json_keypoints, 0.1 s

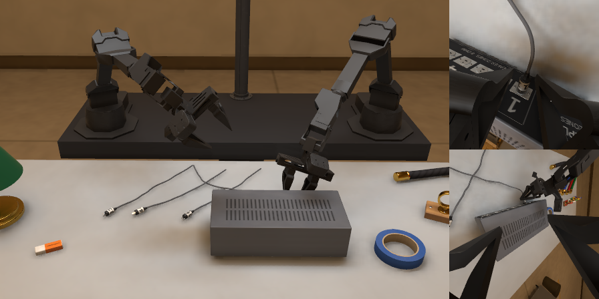R 504 -74 1030, -12 69 -72, -6 71 70, 66. L 470 120 829, 30 -33 -90, 4 94 -33, 32. Camera 1416 -50 1516, -87 -1 -50, -1 100 0
{"right": {"points": [518.7, -156.1, 1115.8, 506.3, -104.2, 1000.1, 501.4, -43.0, 1059.8]}, "left": {"points": [434.7, 158.9, 937.0, 471.3, 144.2, 820.8, 469.4, 95.5, 837.8]}}

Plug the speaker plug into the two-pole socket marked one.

{"right": {"points": [518.8, -156.0, 1115.8, 506.2, -104.1, 1000.1, 501.4, -42.9, 1059.7]}, "left": {"points": [431.1, 162.0, 942.5, 467.6, 147.4, 826.3, 465.9, 98.8, 843.3]}}
